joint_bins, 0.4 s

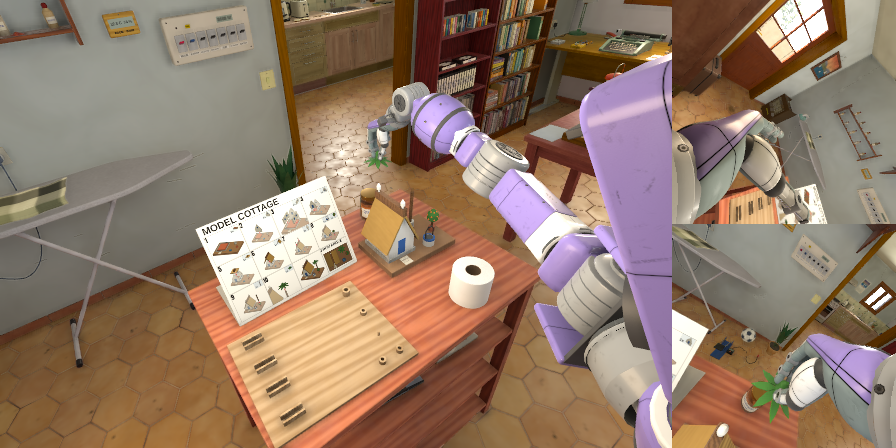R joints 130 81 -78 29 67 -64 3, 359 -828 1087, 4 -4 -100, 55 -83 6, 7, tips 16 35 124, 24 57 125, 6 57 125, -10 42 56. L joints 76 45 -11 135 63 -73 127, 480 96 1269, 29 -95 -5, -90 -29 31, 96, tips 15 12 123, 21 -106 124, 4 -106 125, -13 -107 122. Torso joints 427. Base. Camera 379 162 1597, 10 -79 -61, -100 -7 -7

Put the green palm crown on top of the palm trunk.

154 198 89 230 111 114 189 0 128 128 128 128 128 128 128 128 128 128 128 128 128 128 128 128 128 128 128 255 128 128 128 128 128 128 128 128 128 128 128 128 128 128 128 128
